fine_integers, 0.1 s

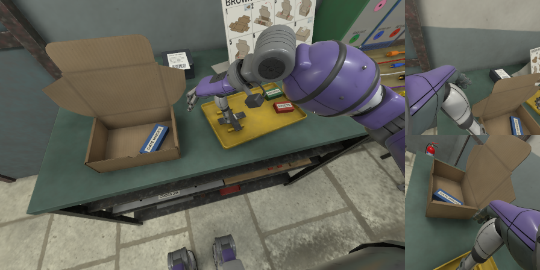R 434 -105 101, 2 1 -100, 61 79 2, 96, tips 15 -12 123, 21 105 124, 4 106 125, -12 107 122. L 481 304 292, -8 -61 -79, -100 8 4, 96, tips 15 12 123, 21 -106 124, 4 -106 125, -13 -107 122. Base. Head -14 58. Camera 153 -17 449, 52 -13 -84, -24 -97 0
43448,-10502,10072,10057,29555,223,9600,1550,-1182,12314,2113,10522,12440,404,10603,12538,-1250,10667,12176,48095,30399,29182,17565,-18762,5641,9600,1501,1223,12288,2077,-10602,12408,358,-10599,12525,-1295,-10671,12187,0,0,0,-2437,10058

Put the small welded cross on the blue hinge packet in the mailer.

44387,-15785,9272,10344,29547,210,9600,1547,-1197,12340,2114,10536,12421,409,10624,12535,-1244,10661,12180,48109,30381,29178,17573,-18767,5629,9600,1491,1189,12323,2087,-10560,12413,359,-10595,12507,-1290,-10642,12190,-7,15,0,-2433,10050
